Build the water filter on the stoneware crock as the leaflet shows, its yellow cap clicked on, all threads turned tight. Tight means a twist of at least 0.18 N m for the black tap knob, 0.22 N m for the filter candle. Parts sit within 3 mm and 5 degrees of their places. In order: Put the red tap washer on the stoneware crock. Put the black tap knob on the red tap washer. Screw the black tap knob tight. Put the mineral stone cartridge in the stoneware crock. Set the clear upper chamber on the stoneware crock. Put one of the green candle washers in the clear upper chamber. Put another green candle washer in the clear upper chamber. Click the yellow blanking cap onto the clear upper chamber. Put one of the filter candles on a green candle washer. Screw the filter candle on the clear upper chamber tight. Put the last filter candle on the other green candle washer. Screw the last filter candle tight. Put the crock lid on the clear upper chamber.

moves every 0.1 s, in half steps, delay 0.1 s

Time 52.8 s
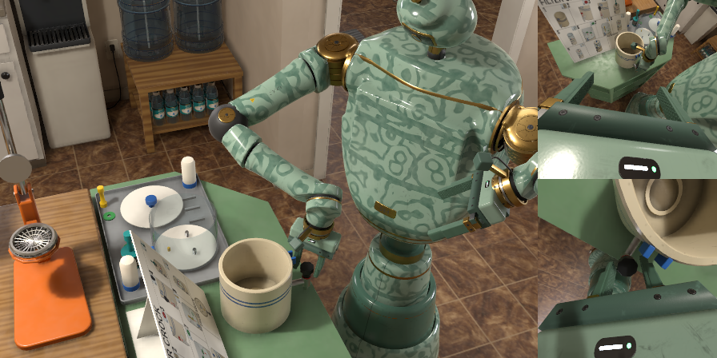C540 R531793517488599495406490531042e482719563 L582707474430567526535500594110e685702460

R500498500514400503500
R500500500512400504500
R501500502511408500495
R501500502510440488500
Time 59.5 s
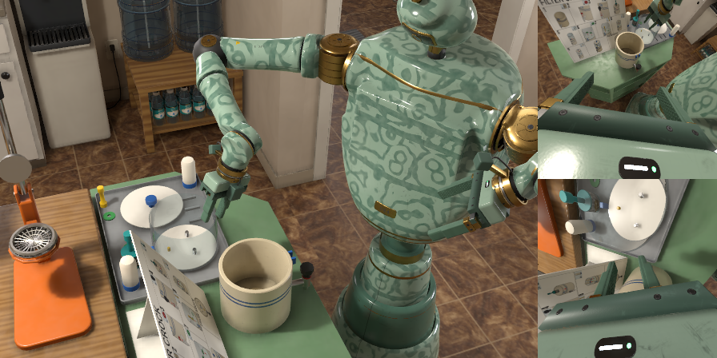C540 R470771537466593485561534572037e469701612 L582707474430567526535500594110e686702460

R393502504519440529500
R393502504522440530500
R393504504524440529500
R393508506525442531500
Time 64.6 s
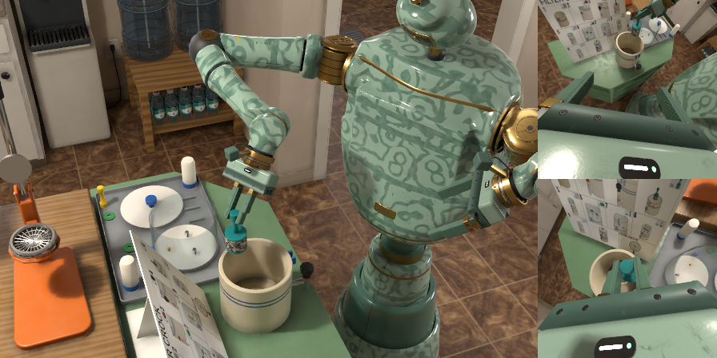C540 R490749511466578448416500555021e468692598 L582707474430567525535500594110e685703460

R542560486497484503500
R516552496498490501500
R503530501
R500510504500498500500
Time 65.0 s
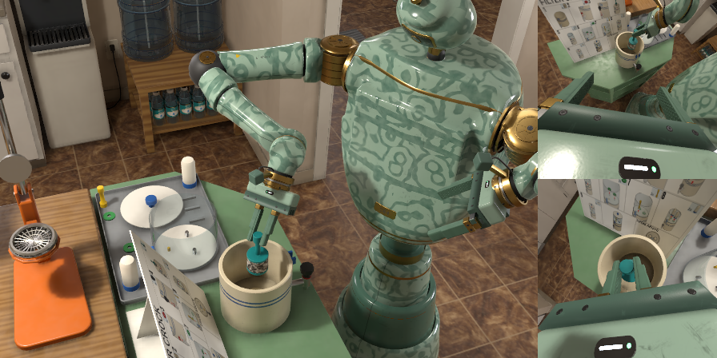C540 R501761507471577443411500545021e469700590 L582707474430567525535500594110e685703460

hold
hold
R496526489
R493556481499500503500
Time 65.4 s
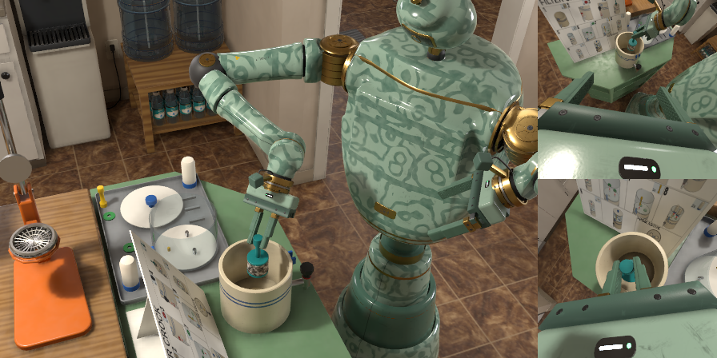C540 R501763507471577443410500544021e469701591 L582707474430567525535500594110e685703460

R495566487
R499564496
R499554503
R501542504
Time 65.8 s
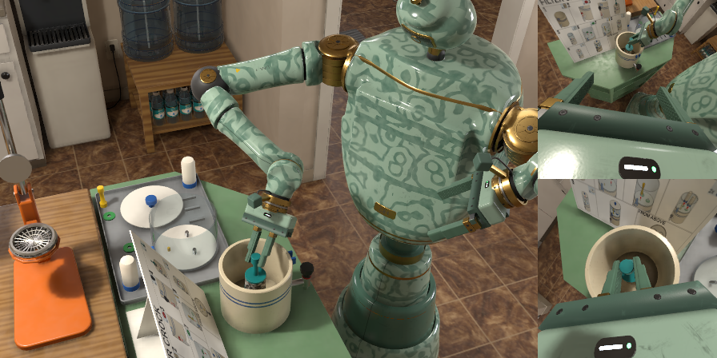C540 R500776504471576442410499545021e470709587 L582707474430567525535500594110e685703460

R501522502
hold
hold
R501498502
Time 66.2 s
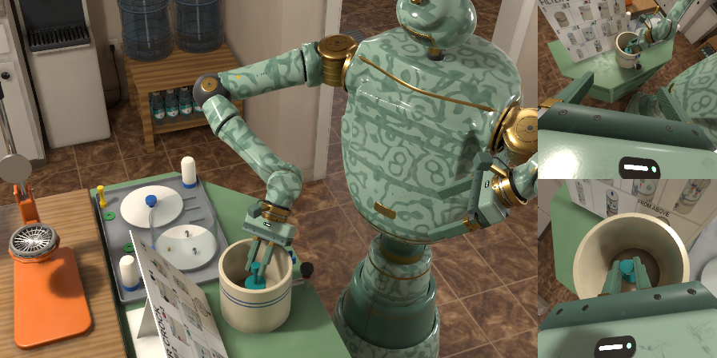C540 R500782504471576442410500544021e471713587 L582707474430567526535500594110e685703460

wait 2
R500502500
R500506500
R501508502
R501510502
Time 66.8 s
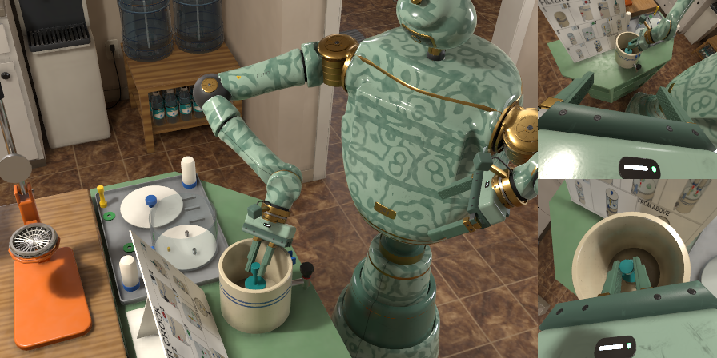C540 R500783504471576442410500545021e471713587 L582707474430567526535500594110e685703460

R501510502
R501508502
R501508502
R501508502
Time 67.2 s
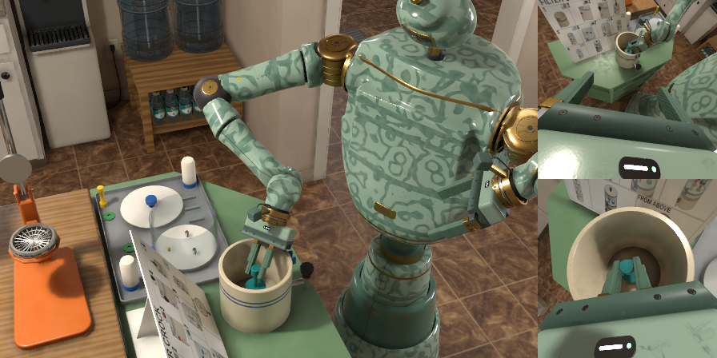C540 R500785504471576442410500545021e471715587 L582707474430567525535500594110e685703460

R500506500
R500498500
hold
hold
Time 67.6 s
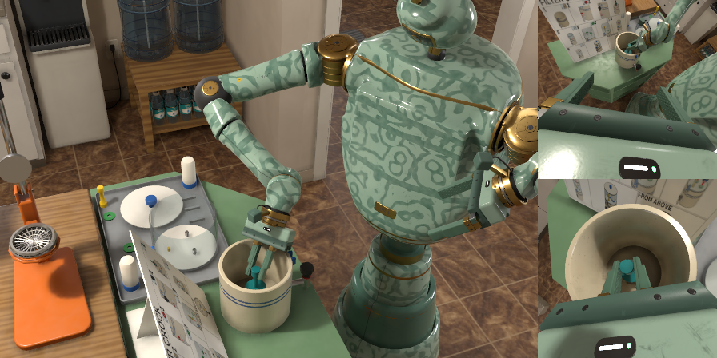C540 R500786504471576442410500544021e472715587 L582707474430567525535500594110e685703460

hold
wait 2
R500500500500500500513
hold
hold
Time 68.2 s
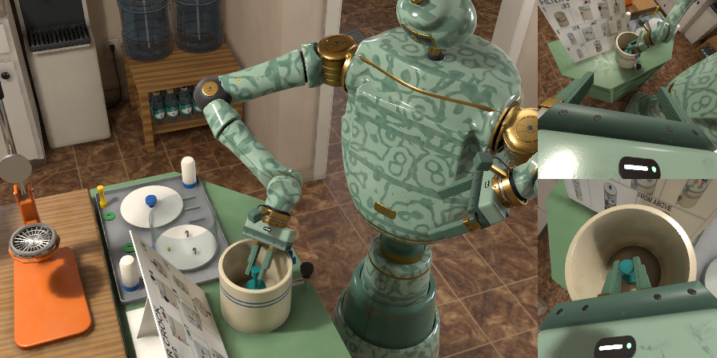C540 R500786504471576442410500545026e472715586 L582707474430567525535500594110e685703460

hold
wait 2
R500476500
R500450500501502497500
R497432503501516485500
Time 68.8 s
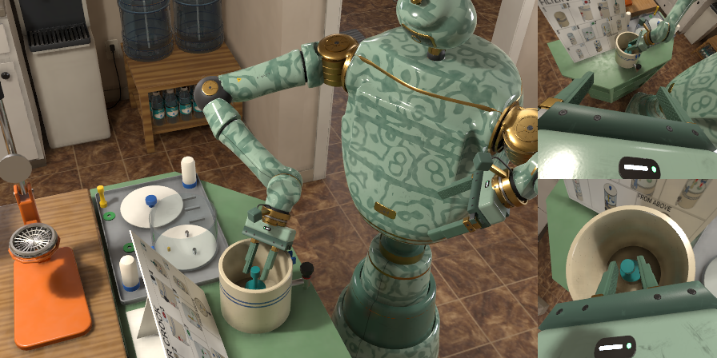C540 R500784504471576442410500545034e471714587 L582707474430567526535500594110e685703460

R491428510502534471500
R472448523505548462500
R454472537507558457500
R440486546507564457500
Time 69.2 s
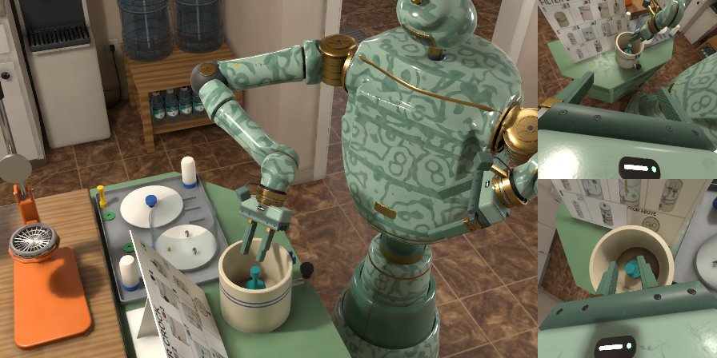C540 R497770507474583450424514563034e469705591 L582707474430567526535500594110e685703460

R434492551509568460500
R432496551512570463500
R432496551513570467500
R432496551513570472500e500476523
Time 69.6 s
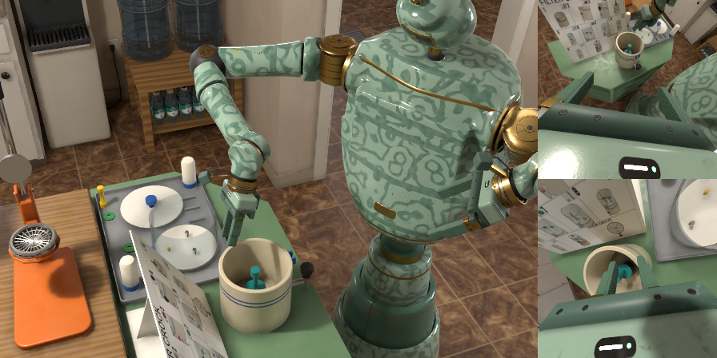C540 R483768517480593469472525593034e468701601 L582707474430567526535500594110e685703460

R430496552514570475500
R431496554518572478500
R432496553519572482500
R432494551519574489500
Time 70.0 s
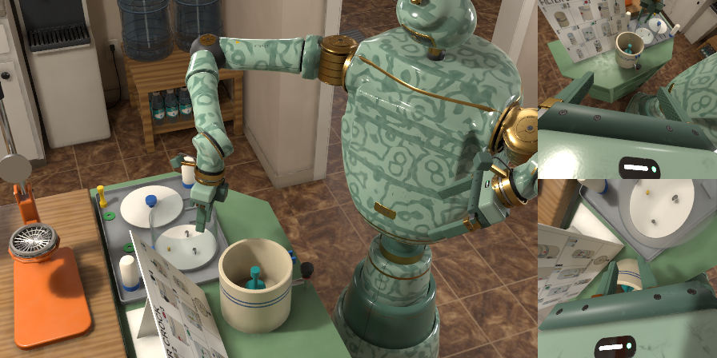C540 R467768529488599489529514595034e468697606 L582707474430567525535500594110e685703460

R432494551522574492500
R432494553524572495500
R432496553525572499500
R434498551525572503500
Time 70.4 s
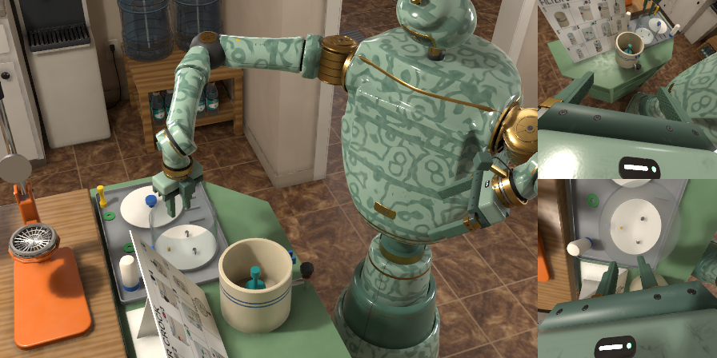C540 R452767540496599510576497565034e468695604 L582707474430567525534500594110e685703460

R437500547526572507500
R444508545530570510500e502498448
R453516539530568512500e505504440
R469522525524554512500e506516447
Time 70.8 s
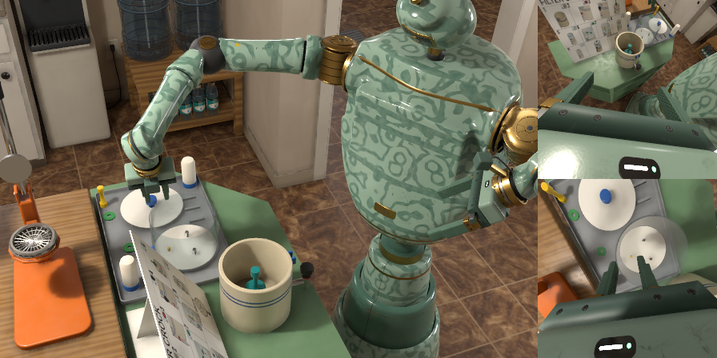C540 R438767551504595530599492513034e468694596 L582707474430567525534500594110e685703459

R488526513517536511500e503528463
R498518507511518507500
R499506503
R500500500501500502500
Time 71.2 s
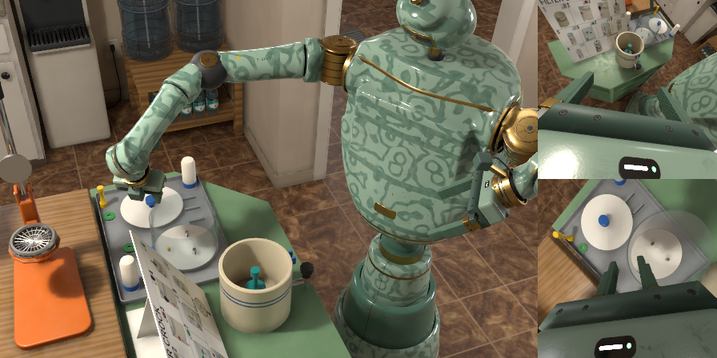C540 R433772554508591541598499482034e469698587 L582707474430567525535500594110e685703460

hold
hold
R502524510
R500550517
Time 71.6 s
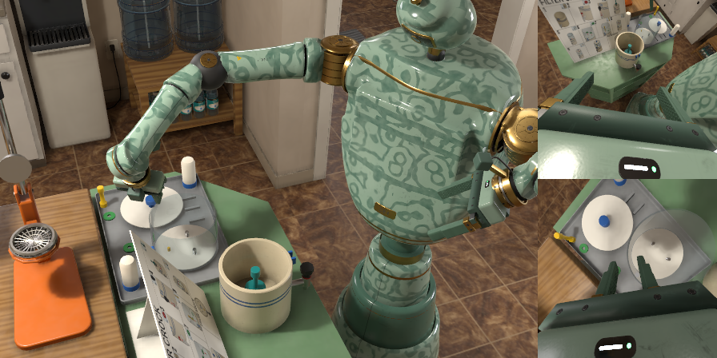C540 R433772554508591541598500482034e469698587 L582707474430567525535500594110e685703460

R501556515
R501550508
R501546504
R500542500
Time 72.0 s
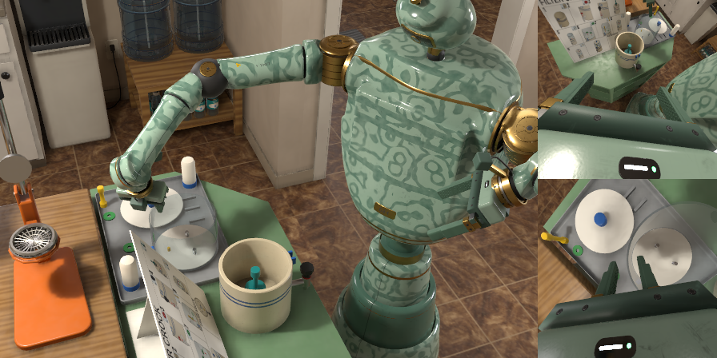C540 R434784557508591542598500482034e470704587 L582707474430567525535500594110e685703460

R500532500
R501522502
R501512502
R500502500
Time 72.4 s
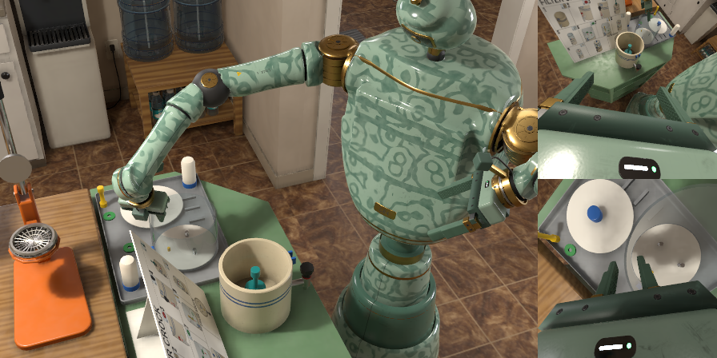C540 R434791557508591541598500482034e471709585 L582707474430567525535500594110e685703460

hold
R500498500501498502466
hold
R501500502500500500500
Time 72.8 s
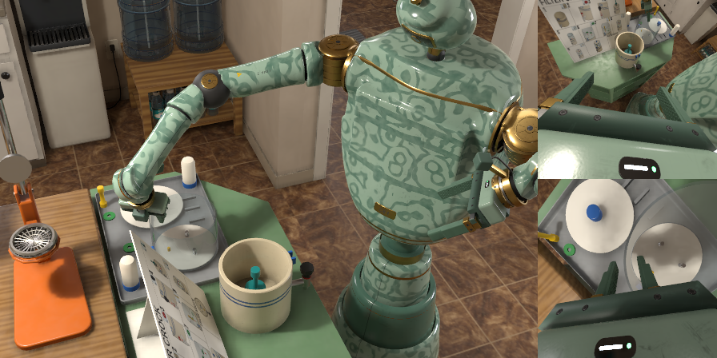C540 R434792557507591541598500482025e471709585 L582707474430567525535500594110e685703460

hold
hold
hold
R504478499499498498500
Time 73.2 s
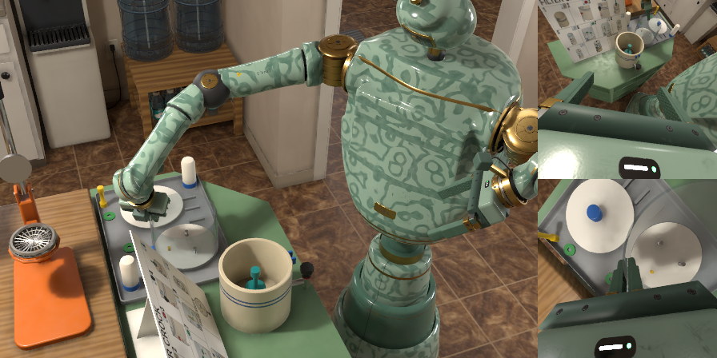C540 R434792557507591541598500482005e471709585 L582707474430567526535500594110e685703460

R513458495497492497500
R544450486488470490500
R573452479481448479500
R586452474478438476500e495464560
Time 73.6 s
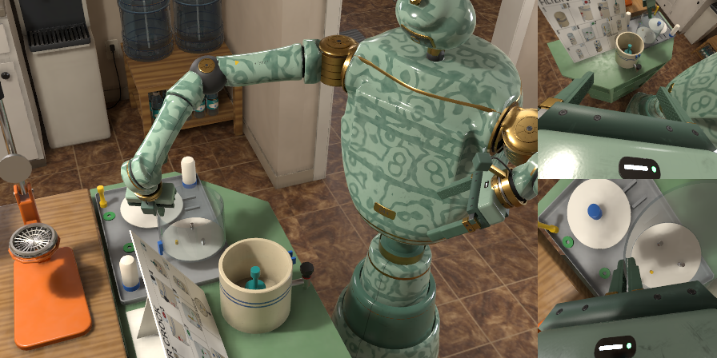C540 R440784555504593537600495499005e469703591 L582707474430567526535500594110e685703460

R589456471477436479500
R589458471478436482500
R590458473479434484500
R589458471479432484500
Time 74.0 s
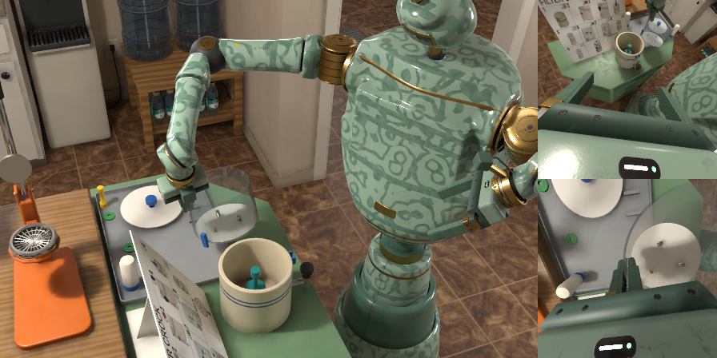C540 R459774549501597523586487549005e468697604 L582707474430567526535500594110e685703460

R589456469481432488500
R587454465482434492500
R586454461483432494500
R582454456483432496500
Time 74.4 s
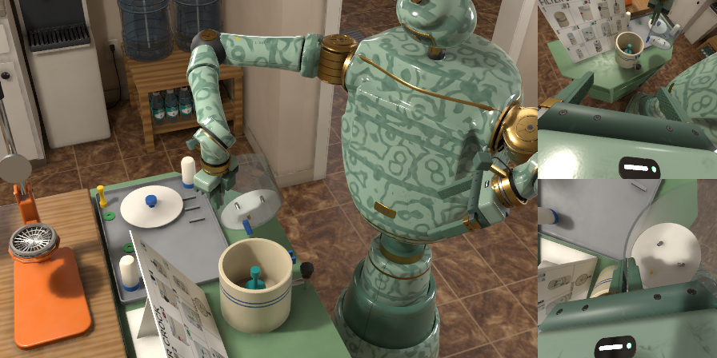C540 R479765542499600508549494587005e469696609 L582707474430567526535500594110e685703460

R579454453482430498500
R575452450484432502500e500484460
R573450445485432506500e499482451
R571450439486432507500e502480442
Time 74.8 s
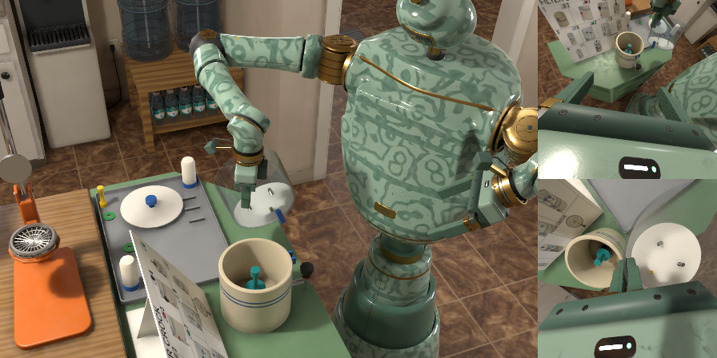C540 R496754532496600493497506600005e468693603 L582707474430567525535500594110e685703460

R569450438485432510500
R566452441486434514500
R564458442487434516500
R558470444487434518500
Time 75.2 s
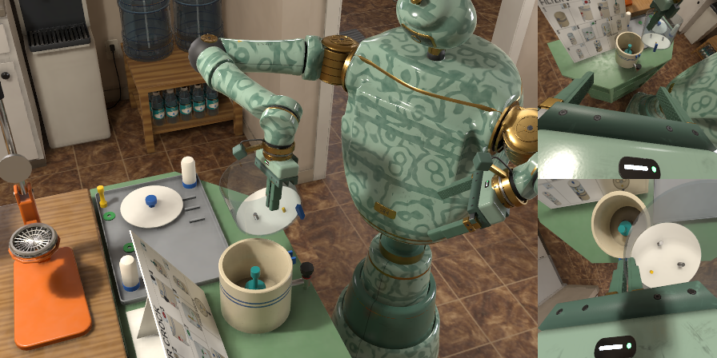C540 R511744519493597479446515583005e469690590 L582707474430567525535500594110e685703460

R552484451489434521500
R541506461488436524500
R530524472488440526500
R516538485491452522500
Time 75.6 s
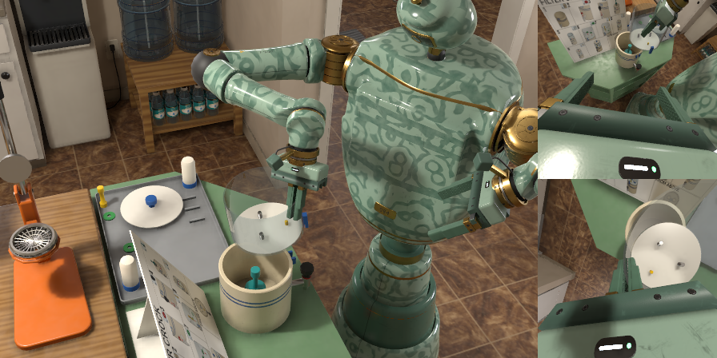C540 R521743508492593464411509544005e472692578 L582707474430567526535500594110e685703460

R502540495496466517500
R498526501499484509500
hold
R499498503501500502500
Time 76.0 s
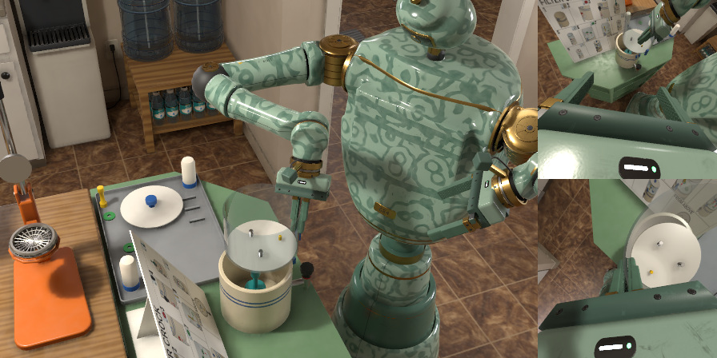C540 R523750507491591459403501523005e472700577 L582707474430567525535500594110e685703460

R499498503501500504500
hold
R500498500
R499498496
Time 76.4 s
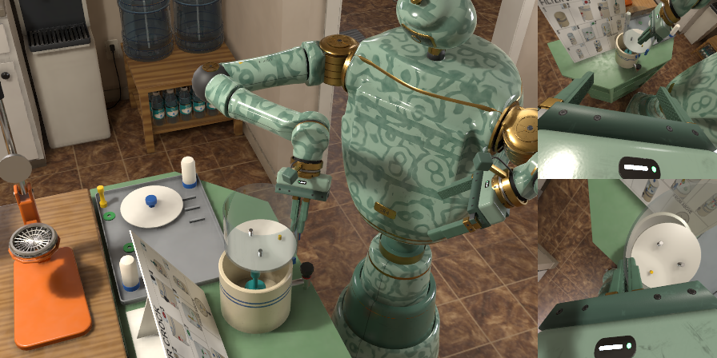C540 R523750507491591459403500523005e472700576 L582707474430567526535500594110e685703460

R492504479500502504500
R485510461
R486514463500502504500
R491514476
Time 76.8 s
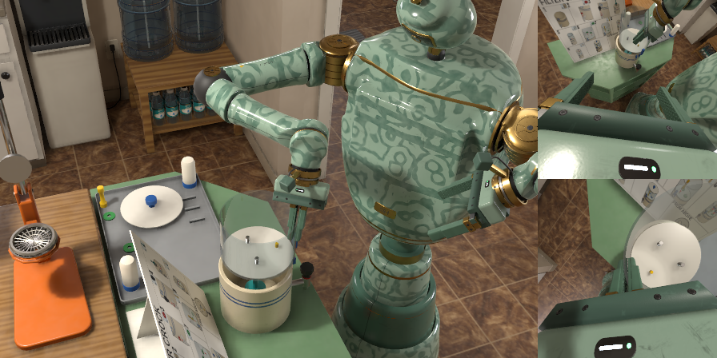C540 R521752501489591459403499524005e473701574 L582707474430567525534500594110e685703460

R496508491
R499500498
hold
hold
hold
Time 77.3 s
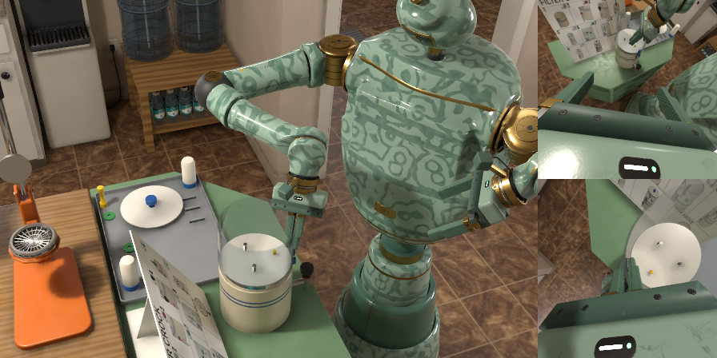C540 R520754498488590459403499525005e474703572 L582707474430567525535500594110e685703460

R501498504501498502500
R502500506501496502500
R501504504
R501506502
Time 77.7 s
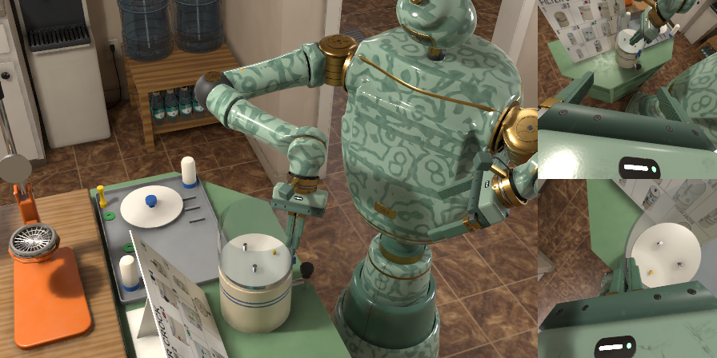C540 R520754499489590459403499523005e474703572 L582707474430567526535500594110e685703460

R501508502
R501508502
R498506501
R498504501500500500500
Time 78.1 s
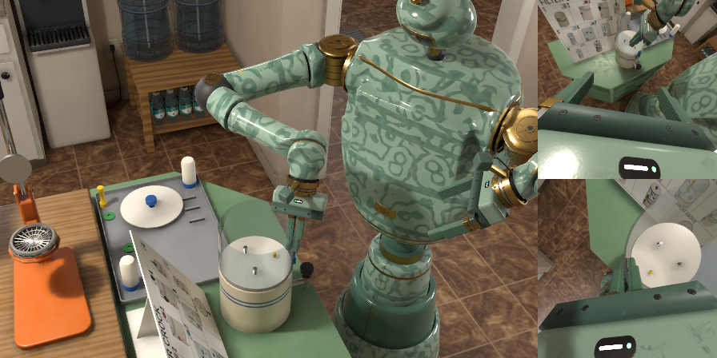C540 R520756499489590459403499523005e474705572 L582707474430567526535500594110e685703460

R499504503
R501504502
hold
R501498502
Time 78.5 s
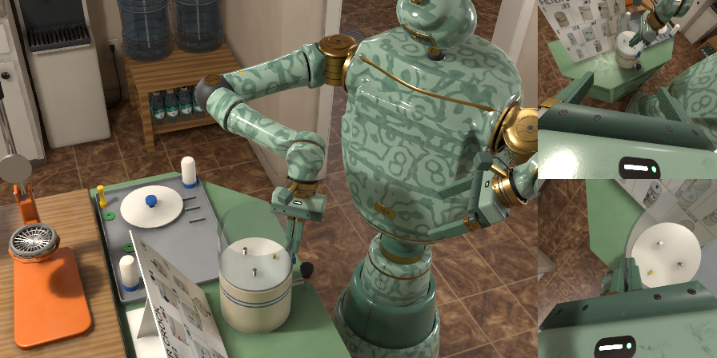C540 R520757499490590459403499523005e474705573 L582707474430567525535500594110e685703460

hold
hold
hold
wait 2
R500500500500500500521
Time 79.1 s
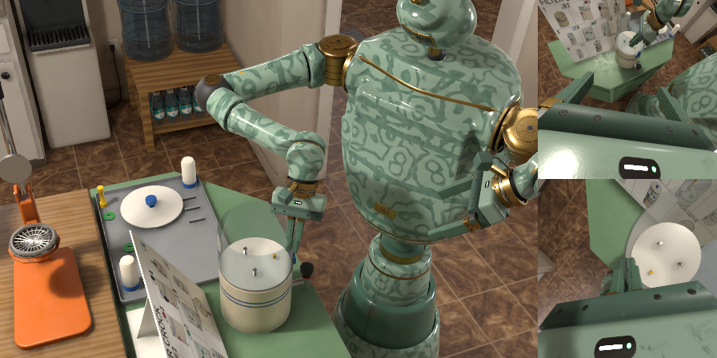C540 R520757499490590459403500523005e474705573 L582707474430567526535500594110e685703460

hold
hold
hold
hold
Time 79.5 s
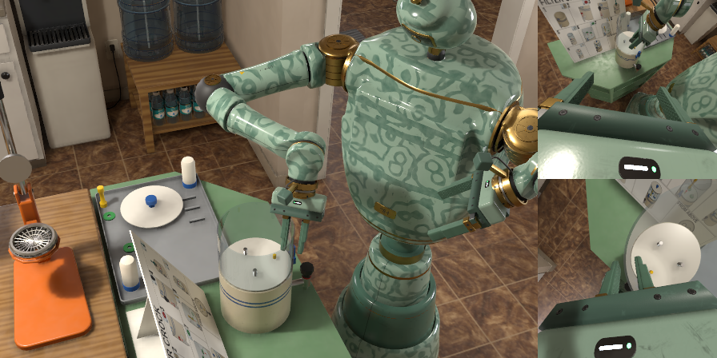C540 R520757499490590459403500523026e474706573 L582707474430567525535500594110e685703460

hold
R501476502
R500448500
R500426500502502499500
R501410502501506497500
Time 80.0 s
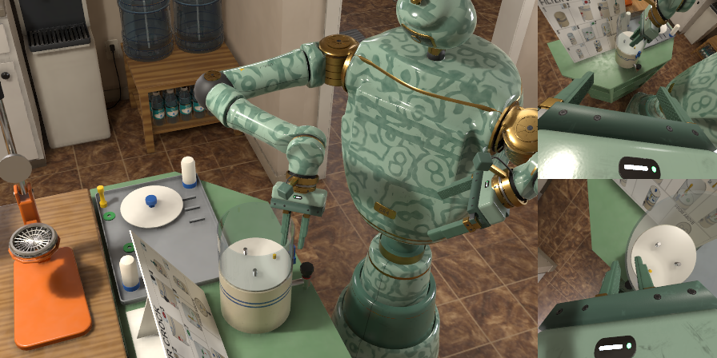C540 R520752499490590458403500523026e473702573 L582707474430567526535500594110e685703460

R495400504501512497500
R484402508505518496503
R453434524506522493500
R421474540504524494500
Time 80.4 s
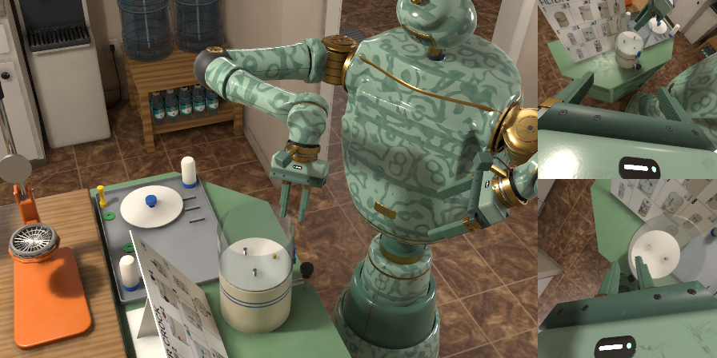C540 R518731500488591461405501531029e474686573 L582707474430567526535500594110e685703460

R405506549503522497500
R403526549504520499500
R407536548506518498500
R411540546504518499503
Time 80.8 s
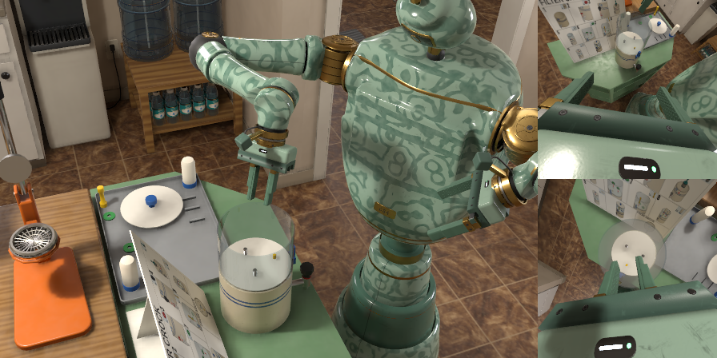C540 R499731509485593466412503547029e470688590 L582707474430567526535500594110e685703460

R409540547504518499500
R408538550504516499500
R409538549502516499500
R409538547502518499500
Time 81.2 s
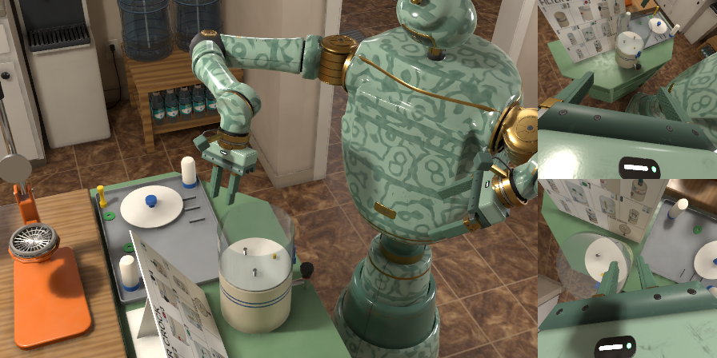C540 R478739519483594471418503558032e468694605 L582707474430567526535500594110e685703460

R409538547502518499500
R409538547502518499504
R409538547502518499500
R409538547503518501500
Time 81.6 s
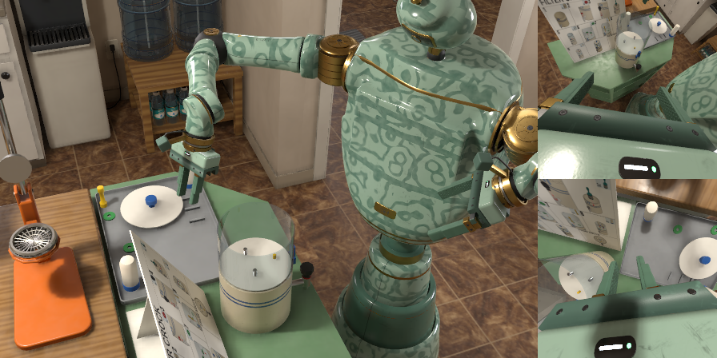C540 R461747528481595474426503567032e470699616 L582707474430567526535500594110e685703460

R411538548503518501500
R411538548503518501500
R412540546503518501500
R414546543501518502503
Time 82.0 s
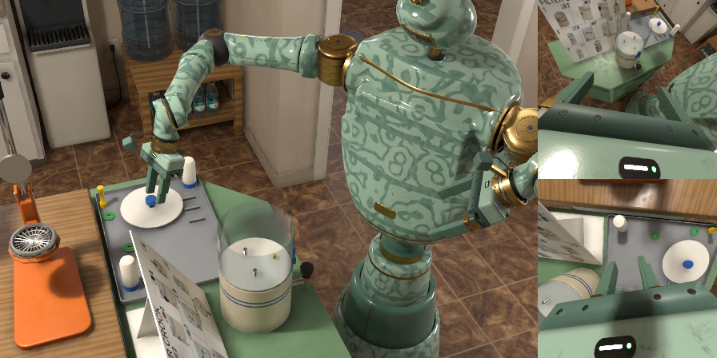C540 R438757539478595479437502578036e471702621 L582707474430567525535500594110e685703460

R422558538501518502500e498512490
R434572534501520502503e498518484
R450586525501520502500e498526477
R466598517501520502500
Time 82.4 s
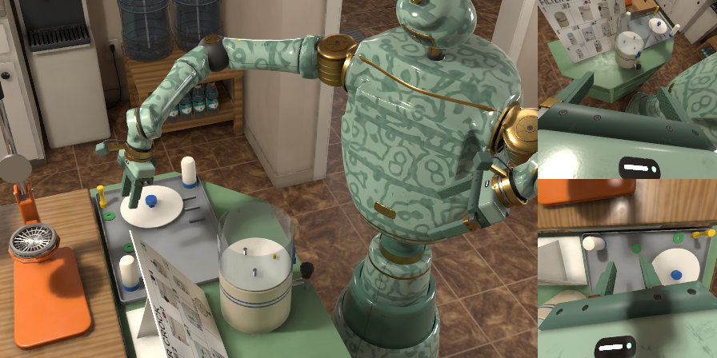C540 R420770548475596484449501586041e471705618 L582707474430567525534500594110e685703460

R482602509501520504500
R495600504501518504500
R500584500499514503500
R501558497499510503500
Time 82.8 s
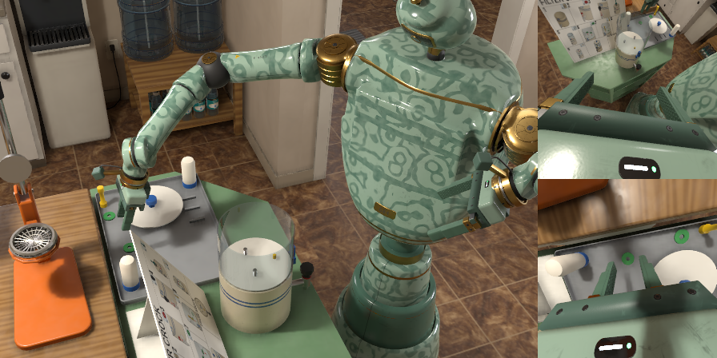C540 R415793551473596489462500593041e471714611 L582707474430567525534500594110e685703460

R503530497
hold
hold
hold
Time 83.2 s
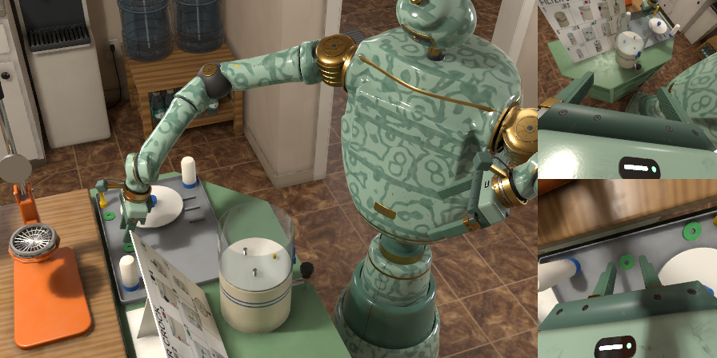C540 R415801551471595490467500594041e471718608 L582707474430567525535500594110e685703460

hold
hold
R502524495
R504548492
R502548495
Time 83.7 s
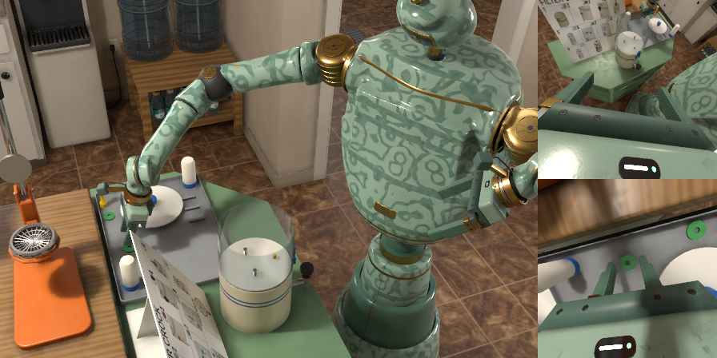C540 R415805550471595490467500594041e471719607 L582707474430567525535500594110e685703460

R501534497
R502522499
R501514502
hold
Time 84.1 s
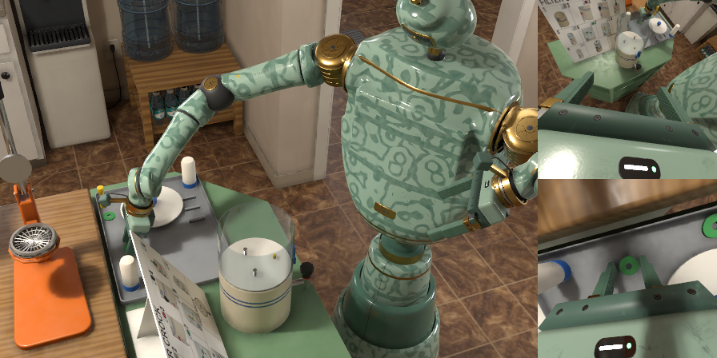C540 R416812549471595490467500594041e473724603 L582707474430567525535500594110e685703460

hold
hold
R500502500501500502460
hold
hold
